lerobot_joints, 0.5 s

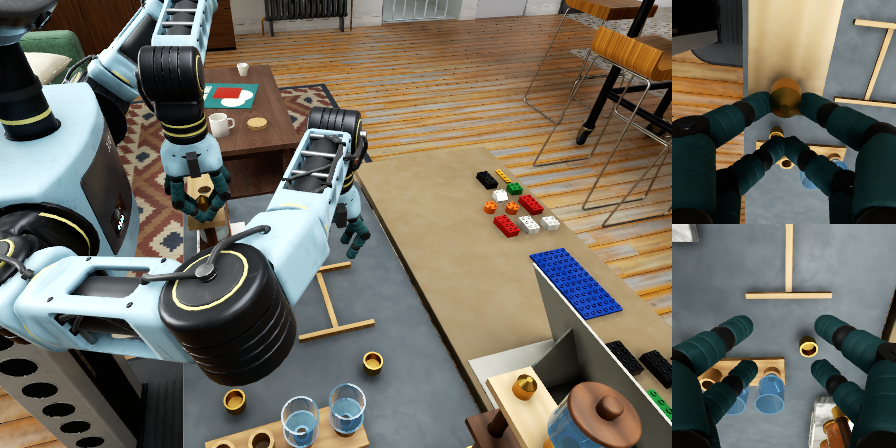R joints 109 37 -98 102 105 -91 63, 454 -119 231, 0 -1 -100, 100 2 0, 41, tips 19 -28 131, 19 29 131, -19 29 131, -19 -28 131. L joints 131 10 -91 112 -49 81 104, 254 -48 302, -2 0 -100, 99 10 -2, 14, tips 18 16 130, 19 -14 130, -19 -4 131, -19 5 130. Torso joints 583. Base. Camera 324 -601 731, 20 72 -67, 97 -25 2
{"right_j1.pos": 108.7, "right_j2.pos": 37.0, "right_j3.pos": -97.9, "right_j4.pos": 102.2, "right_j5.pos": 105.0, "right_j6.pos": -90.6, "right_j7.pos": 63.3, "right_grip.pos": 36, "right_thumb_x.pos": 18.8, "right_thumb_y.pos": -28.4, "right_thumb_z.pos": 130.7, "right_index_x.pos": 18.6, "right_index_y.pos": 28.5, "right_index_z.pos": 131.2, "right_middle_x.pos": -18.6, "right_middle_y.pos": 28.5, "right_middle_z.pos": 131.1, "right_ring_x.pos": -18.6, "right_ring_y.pos": -28.3, "right_ring_z.pos": 131.2, "left_j1.pos": 131.3, "left_j2.pos": 9.8, "left_j3.pos": -91.5, "left_j4.pos": 111.8, "left_j5.pos": -48.7, "left_j6.pos": 81.1, "left_j7.pos": 103.8, "left_grip.pos": 13, "left_thumb_x.pos": 18.3, "left_thumb_y.pos": 15.9, "left_thumb_z.pos": 129.6, "left_index_x.pos": 18.6, "left_index_y.pos": -14.3, "left_index_z.pos": 130.3, "left_middle_x.pos": -18.6, "left_middle_y.pos": -3.8, "left_middle_z.pos": 130.6, "left_ring_x.pos": -18.6, "left_ring_y.pos": 5.3, "left_ring_z.pos": 130.1, "t1.pos": 583.4, "forward.pos": 0.0, "left.pos": 0.0, "turn_left.pos": 0.0}

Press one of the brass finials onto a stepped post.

{"right_j1.pos": 108.7, "right_j2.pos": 37.0, "right_j3.pos": -97.9, "right_j4.pos": 102.2, "right_j5.pos": 105.0, "right_j6.pos": -90.6, "right_j7.pos": 63.3, "right_grip.pos": 37, "right_thumb_x.pos": 18.8, "right_thumb_y.pos": -28.6, "right_thumb_z.pos": 130.8, "right_index_x.pos": 18.6, "right_index_y.pos": 28.5, "right_index_z.pos": 130.6, "right_middle_x.pos": -18.6, "right_middle_y.pos": 28.7, "right_middle_z.pos": 130.4, "right_ring_x.pos": -18.6, "right_ring_y.pos": -29.3, "right_ring_z.pos": 130.6, "left_j1.pos": 130.6, "left_j2.pos": 9.6, "left_j3.pos": -92.5, "left_j4.pos": 112.8, "left_j5.pos": -49.8, "left_j6.pos": 79.7, "left_j7.pos": 104.3, "left_grip.pos": 0, "left_thumb_x.pos": 18.4, "left_thumb_y.pos": -10.9, "left_thumb_z.pos": 116.0, "left_index_x.pos": 18.6, "left_index_y.pos": 27.4, "left_index_z.pos": 99.3, "left_middle_x.pos": -18.6, "left_middle_y.pos": 34.3, "left_middle_z.pos": 96.0, "left_ring_x.pos": -18.6, "left_ring_y.pos": -31.8, "left_ring_z.pos": 97.7, "t1.pos": 583.4, "forward.pos": -0.1, "left.pos": 0.0, "turn_left.pos": 0.0}
